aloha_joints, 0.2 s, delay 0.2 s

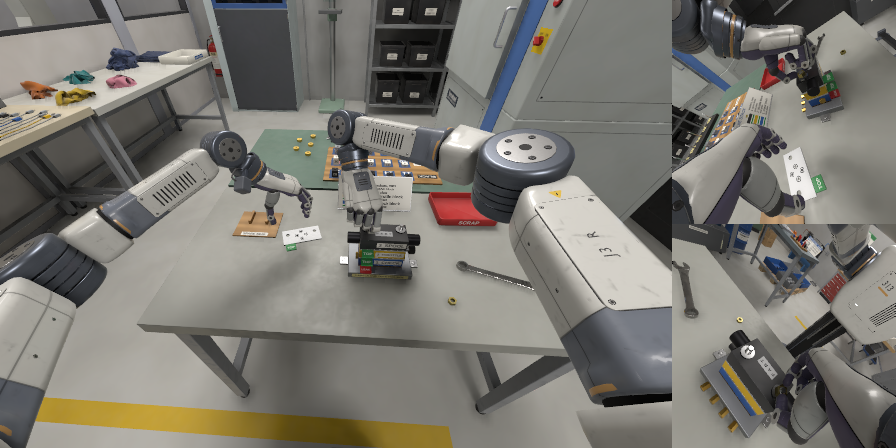R joints 97 8 -105 52 123 -115 -149, 558 -91 125, 0 1 -100, -97 -24 0, 5, tips 18 32 106, 18 60 108, 6 45 64, -10 43 57, -22 41 52. L joints 73 33 -64 80 91 -71 -30, 621 95 111, 0 0 -100, -33 94 0, 70, tips 15 -4 125, 21 -90 126, 4 -90 125, -12 -90 122, -27 -91 109. Torso joints 556. Base. Head -2 43. Camera 132 -3 533, 73 -3 -68, -4 -100 0
[1.277, 0.567, -1.122, 1.390, 1.581, -1.233, -0.519, 0.73, 0.015, -0.004, 0.125, 0.021, -0.090, 0.126, 0.004, -0.090, 0.125, -0.012, -0.090, 0.122, -0.027, -0.091, 0.109, 1.694, 0.139, -1.840, 0.903, 2.152, -2.012, -2.603, 0.05, 0.018, 0.032, 0.106, 0.018, 0.060, 0.108, 0.006, 0.045, 0.064, -0.010, 0.043, 0.057, -0.022, 0.041, 0.052, 0.556, 0.000, 0.000, 0.000, -0.043, 0.749]

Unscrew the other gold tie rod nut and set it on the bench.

[1.278, 0.567, -1.123, 1.390, 1.581, -1.233, -0.518, 0.73, 0.015, -0.004, 0.124, 0.021, -0.090, 0.126, 0.004, -0.090, 0.125, -0.012, -0.090, 0.122, -0.027, -0.092, 0.108, 1.691, 0.174, -1.840, 0.897, 2.241, -1.949, -2.404, 0.15, 0.018, 0.026, 0.106, 0.017, 0.068, 0.108, 0.006, 0.044, 0.070, -0.010, 0.042, 0.059, -0.021, 0.040, 0.056, 0.556, 0.000, 0.000, 0.000, -0.043, 0.749]
